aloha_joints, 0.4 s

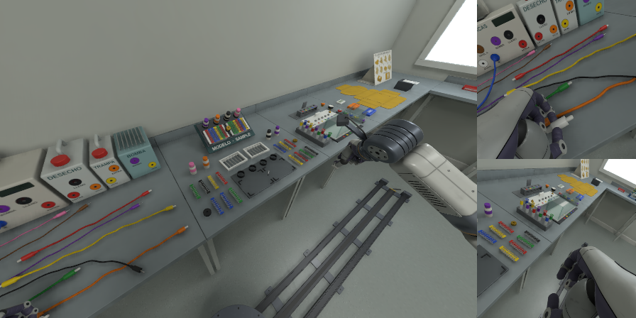R joints 39 62 -26 123 43 -96 84, 529 -341 195, 19 22 -96, 74 -67 0, 13, tips 18 27 107, 18 67 107, 6 44 74, -10 40 66, -22 39 60. L joints -54 1 71 132 75 -69 -9, 137 481 31, 16 -24 -96, -85 -53 0, 0, tips 19 -37 105, 18 -60 107, 7 -44 64, -10 -41 57, -22 -41 52. Torso joints 713. Base. Head 0 43. Camera 133 -1 580, 73 0 -68, 0 -100 0
[-0.942, 0.020, 1.247, 2.300, 1.306, -1.196, -0.162, 0.00, 0.019, -0.037, 0.105, 0.018, -0.060, 0.107, 0.007, -0.044, 0.064, -0.010, -0.041, 0.057, -0.022, -0.041, 0.052, 0.683, 1.080, -0.452, 2.153, 0.754, -1.674, 1.465, 0.14, 0.018, 0.027, 0.107, 0.018, 0.067, 0.107, 0.006, 0.044, 0.074, -0.010, 0.040, 0.066, -0.022, 0.039, 0.060, 0.713, 0.000, 0.000, 0.000, 0.000, 0.750]

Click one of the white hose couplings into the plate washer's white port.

[-0.866, 0.221, 1.370, 2.236, 1.257, -1.330, 0.087, 0.00, 0.023, -0.064, 0.084, 0.025, -0.031, 0.085, 0.007, -0.044, 0.063, -0.010, -0.041, 0.057, -0.022, -0.042, 0.051, 0.682, 1.081, -0.451, 2.153, 0.754, -1.672, 1.465, 0.14, 0.018, 0.027, 0.106, 0.018, 0.067, 0.107, 0.006, 0.044, 0.074, -0.010, 0.041, 0.066, -0.021, 0.039, 0.060, 0.713, 0.000, 0.000, 0.000, 0.000, 0.750]
